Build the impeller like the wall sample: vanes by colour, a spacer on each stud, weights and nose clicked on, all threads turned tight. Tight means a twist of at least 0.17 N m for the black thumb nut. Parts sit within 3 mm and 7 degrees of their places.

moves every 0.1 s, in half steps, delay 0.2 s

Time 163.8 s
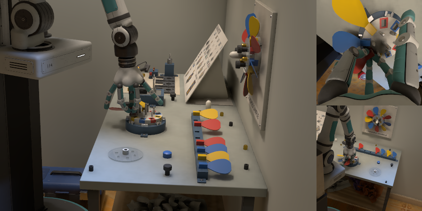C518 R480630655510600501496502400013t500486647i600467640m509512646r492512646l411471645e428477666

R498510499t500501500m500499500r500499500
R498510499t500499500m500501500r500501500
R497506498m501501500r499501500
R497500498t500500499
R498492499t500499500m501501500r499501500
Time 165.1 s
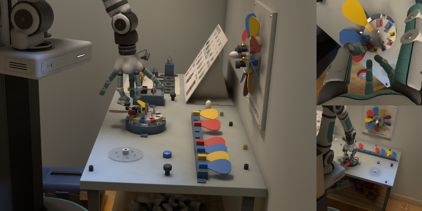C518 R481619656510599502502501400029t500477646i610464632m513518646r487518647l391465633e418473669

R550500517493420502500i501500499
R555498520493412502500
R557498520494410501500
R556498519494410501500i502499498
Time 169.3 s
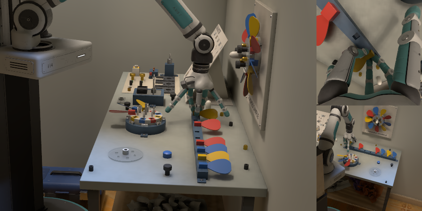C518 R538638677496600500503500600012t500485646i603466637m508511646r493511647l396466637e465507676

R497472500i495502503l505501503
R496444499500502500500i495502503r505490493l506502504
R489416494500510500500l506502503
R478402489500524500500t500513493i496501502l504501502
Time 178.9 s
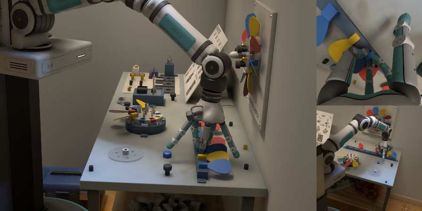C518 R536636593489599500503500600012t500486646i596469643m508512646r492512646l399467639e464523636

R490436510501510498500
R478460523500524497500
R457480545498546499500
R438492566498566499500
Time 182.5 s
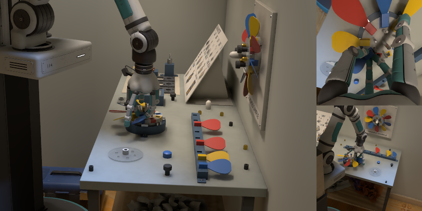C518 R490631643500599511598502478014t500485647i596469643m508512647r492512646l411471645e438484657

Rt500500499
R496494499t500499500i502499499m502501500r498501500l498500499
R497480498t500495499i505498496m504505499r497504500l494498497
R498466499t500494499i510496493r496505500l486496492
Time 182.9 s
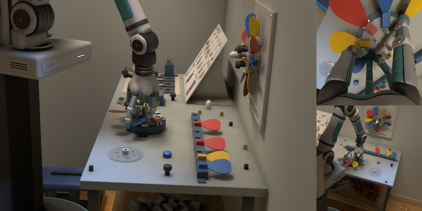C518 R490631643500599511598502478018t500483647i595469643m510513647r490514646l410471644e438484657

R498464499t500496500i514495490m503504500l484495490
R499472502500498500500i512496490r498502501l485495490
R509484502498490499500i508497493l489497492
R522492501498476499500i506498494l494498495
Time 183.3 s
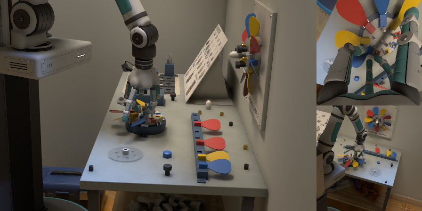C518 R490625643500599511598502478028t500478647i606465635m513517646r487518646l394466635e434481659

R542498504498454499500i506498495l497499497
R561500508497434498500
R573500509497420498500
R577498510497414498500
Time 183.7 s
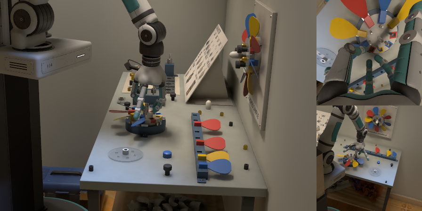C518 R499625644498600509599501511029t500478647i612464630m513518646r487518647l388464630e439484659

R577498510498414499500
R579498511500414500500
R580498509500412500500
R578498508503412500500
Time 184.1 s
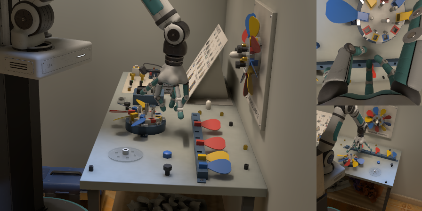C518 R517625646493600505573501569029t500478647i613463629m513518646r487518647l387463629e449491661

R574498508503418500500
R567500507502426501500
R548514506502444501500
R529530504502466501500
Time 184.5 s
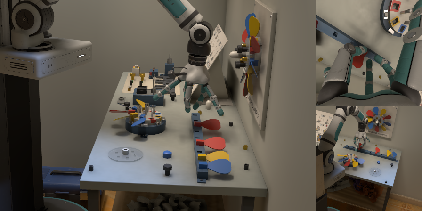C518 R533625648490599502519500598029t500478647i613463629m513518646r487518647l387463629e459501663

R512548501500484500500
R503556500
R497546500
R498528499
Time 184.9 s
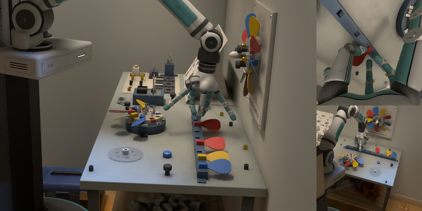C518 R537634649488599500503500600029t500478647i613463629m513518646r487518647l387463629e465509663

hold
R496502499
R496500499
hold
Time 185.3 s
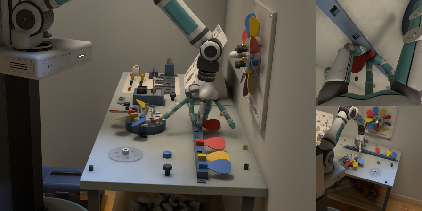C518 R537638649489599500503500600028t500478647i613463629m513518646r487518647l387463629e467511662

Rt500502500m499499500r502498500
Rt500505500m497496500r503496500
Rt500505500r503496500
Rt500506500m497496500r503496500
Rt500505500m497496500r503496500
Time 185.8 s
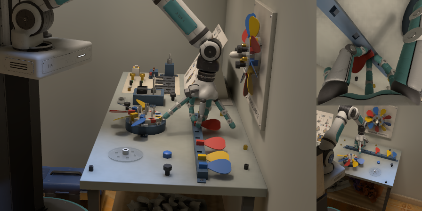C518 R537638649489599500503500600021t500482647i613463629m511515647r489515647l387463629e467511662

Rt500506500m497496500r503496500
Rt500502499m499499500r501499500
Rt500506496i498501502m497496497r503496497l502501502
Rt500511493i494502505m495492494r505492494l506502505
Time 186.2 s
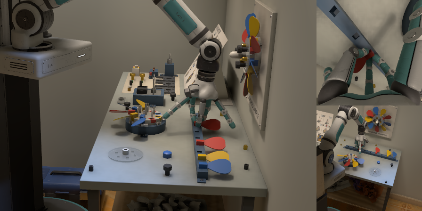C518 R537638649489599500503500600015t500485648i613463629m509513648r491512647l387463629e467511662

Rt500514491i494502505m494490493r507490493
Ri494502505r506491494l506502505
Ri494502505l506502505
Rt500513493i494502505l506502505
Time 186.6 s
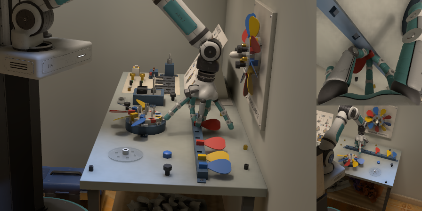C518 R537638649489599500503500600012t500486646i606465635m508512646r492512646l394466635e467511662

Ri494502504r505490495l506502504
Ri494502504l506502504
R498494499i494502504l507502504
R498480499i493502504l507502504
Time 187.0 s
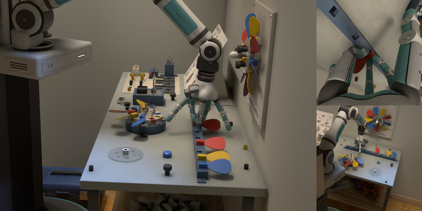C518 R537638649489599500503500600012t500486647i599468640m508512646r492512646l401468640e467511662

R498462499
R497440500i496501502m496491495r504490494l505502503
R496426499500502500500i496501502l504501502
R484438498500510500500
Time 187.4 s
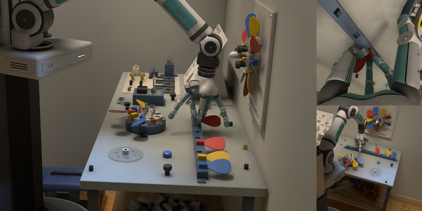C518 R537631649489599500503500600012t500486647i593470643m508512646r492511646l407470644e464507663

R468462496500522500500
R442482492501544498500
R417492488500564497500
R400496488500576500500
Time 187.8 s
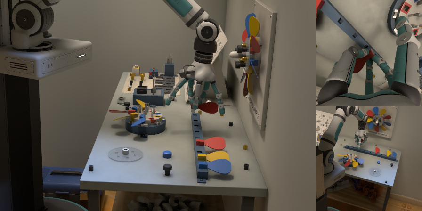C518 R528622648491600503528500596012t500486647i590470645m508512646r492511646l410471645e457498663

R394498489499580502500
R398498489500578503500
R408498489500572503500
R432498492500554503500
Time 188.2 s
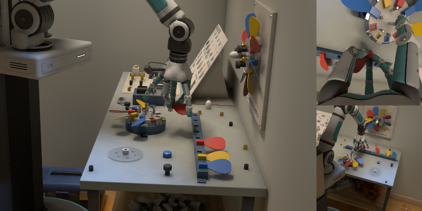C518 R509622645493600507571500570012t500486647i590470645m508512646r492511646l410471645e444487661

R456500495500532503500
R480512497502514501500i499501500m497491495r503489494l501501500
R493522500
R496522499
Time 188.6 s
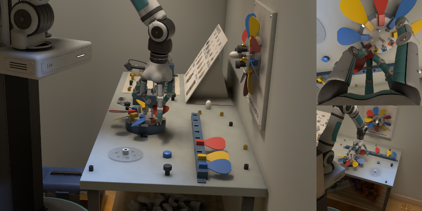C518 R499623644494599509588501547012t500486647i590471645m508512646r492511646l410471645e439484660

R498518499
R498510499500500500500
hold
hold
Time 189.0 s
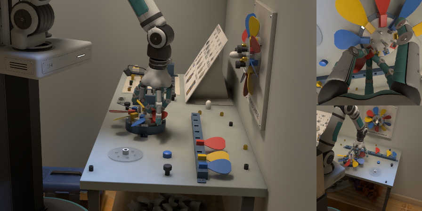C518 R499627644494599509588501547012t500485647i589471645m508512646r492511646l411471645e442486659

R497498500499496502500
R497500500497494500500m498490495
R497502500
R498504499
R497508498
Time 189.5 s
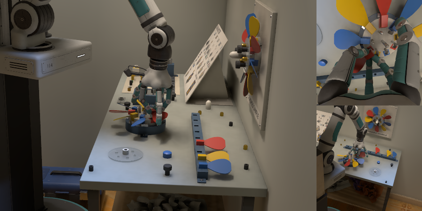C518 R499628644493599508587502549012t500485647i589471645m508511646r492511646l411471645e442486659

R498508499
R497506500
R497504500
hold
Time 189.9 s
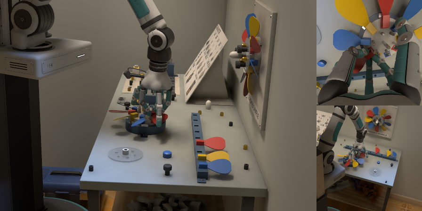C518 R499629644493599508587502549012t500485647i589471645m508511646r492511646l411471645e443487659

hold
hold
R498504499t500507496m499495498r501494497
R498510499t500500499m500499500r500499500
R498510499t500499500m500501500r500501500
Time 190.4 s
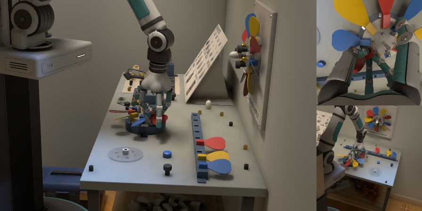C518 R499630644493599508587502549013t500485647i589471645m508511646r492511646l411471645e444487659

Rm501501500r499501500
Rt500500499
R498492499t500499500i502499499m501501500r499501500l498499499
R498476499t500495500i503499499m503504500r497504500l497499499
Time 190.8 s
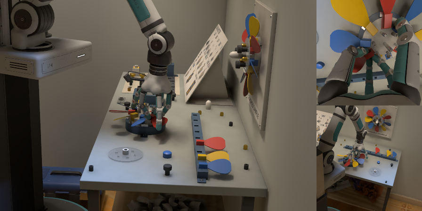C518 R499632644493599508587502549016t500483647i589471645m509513646r491512646l411471645e445488658

R497462500t500494500i511496494m504505500r496505500l487496493
R496458499t500496499i513496492l484495490
R498464496i513496492l485495490
R504480488500494500500i511496492l489496492
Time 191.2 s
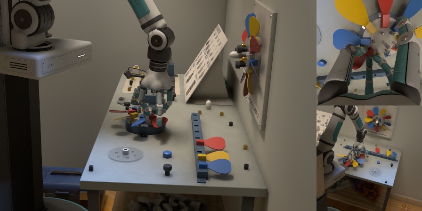C518 R499627644493599508587502549026t500478647i596469642m512516646r488516646l403469641e441485660

R512494477500488500500t500501500i509497492l493497494
R525498453500480500500l496498496
R534498431501470498500i504499496
R543498412501462498500l496499496
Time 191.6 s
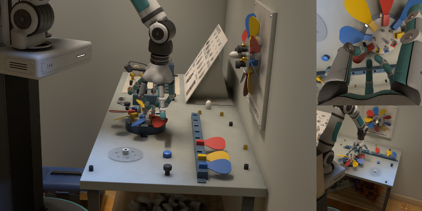C518 R502623639493599507582502557028t500478646i610464631m513518646r487518646l390464632e441486658

R550498402500458497500l496499496
R552498399498456499500
R552498399498456499500
R552500399501456498500
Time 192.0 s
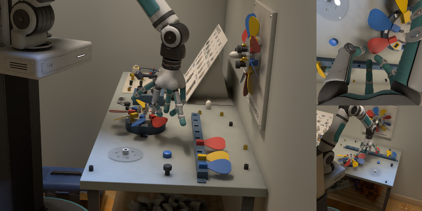C518 R513623619491599506561501579028t500478646i612464629m513518646r487518646l390464632e448494649

R551498401501454498500
R553498402498454499500
R553498402498456499500
R547500410500460500500
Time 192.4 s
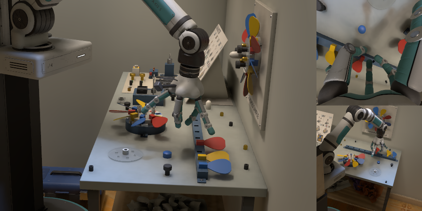C518 R523623600490599504535500594028t500478646i612464629m513518646r487518646l390464632e456507639

R540502423500466500500
R528514446498476499500
R515532466498486499500
R506552485498494499500
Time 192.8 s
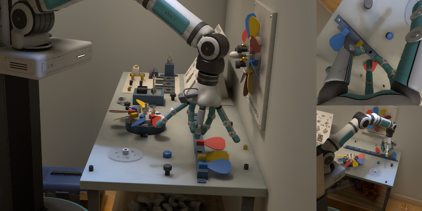C518 R534624582489599501508500600028t500478646i612464629m513518646r487518646l390464632e461523631

R502564497
R499552502
R499530502
R497510500
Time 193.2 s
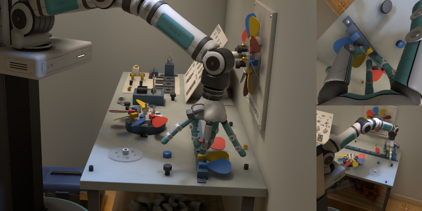C518 R535636579489599500503500600028t500478646i612464629m513518646r487518646l390464632e464532629

R499502502
hold
hold
hold
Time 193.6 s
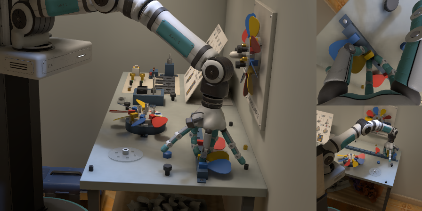C518 R535638579489599500504500600028t500478646i612464629m513518646r487517646l390464632e464533629

hold
hold
Rr499501501
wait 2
Rt500503500m499498500r501498500l497499497
Rt500504500m498497500r503497500
Rt500504500m498497500r503496500
R497500500t500504500m497496500
Rt500504500m497496500r503496500
Rt500504500m497496500
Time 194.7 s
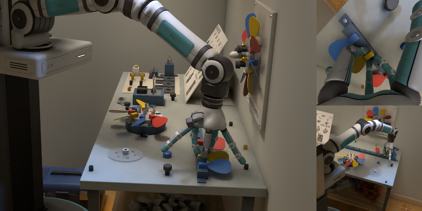C518 R535638579489599500504500600020t500483646i612464629m511515646r490514646l390464632e464533629

Rt500499500m497496500r500501500
Rt500503499m499498499r501498499
Rt500508495i499500501m497495496r504495496l500500499
Rt500513493i497501503m495492494r506491495l503501503
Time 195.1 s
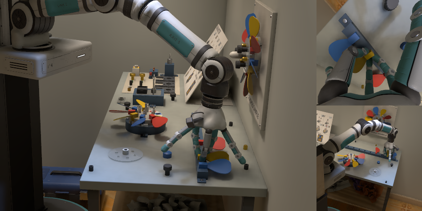C518 R535638579489599500504500600015t500484647i612464629m509512647r491513646l390464632e464533629

Rt500513492i494502505m494491494r506491494l505502505
Rt500512493i494502505r505491495l505502504
Ri494502505l505502504
Ri494502505m495491495l503501502
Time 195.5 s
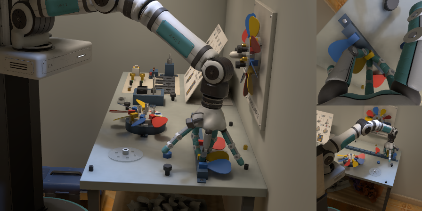C518 R535639579489599500504500600012t500486646i606465634m508512646r492512646l397467638e464533629

Ri494502504l502500501
R497488500i494502504m496491495r504491495
R497470500i493502504
R499446502i493502504
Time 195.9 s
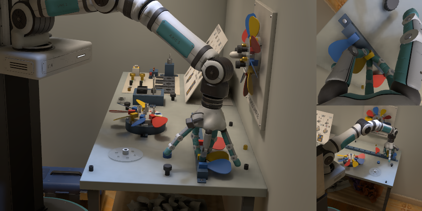C518 R535637579489599500504500600012t500486646i599468639m508512646r492512646l404468642e464532629

R500424500i493502504
R495426506
R490446517i495502503
R482470541502506501500
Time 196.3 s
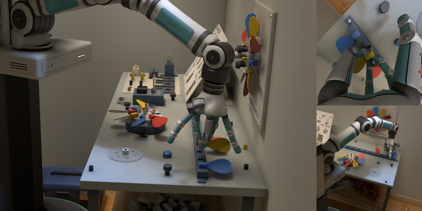C518 R535623580489599500504500600012t500486646i592470644m508512646r492512646l404468643e462524631

R471488566500510500500
R461496586500512500500
R455496601500514500500
R453498607500516500500
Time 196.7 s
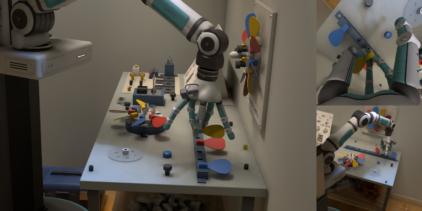C518 R529621592489599501510500600012t500486646i589471645m508512646r492512646l404468643e458511638

R454498610500516500500r503490495
R454498610502516501500
R452498609502516501500
R453498607500516500500
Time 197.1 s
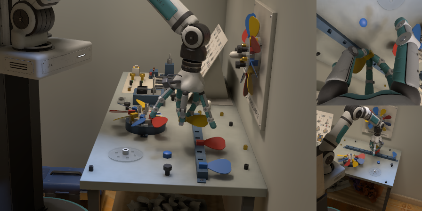C518 R520621616490599501522501598012t500486646i589471645m508512646r492511646l404468643e451497649

R453498607500514500500
R454498603500514503500
R458498593500514503500
R468506573502510501500
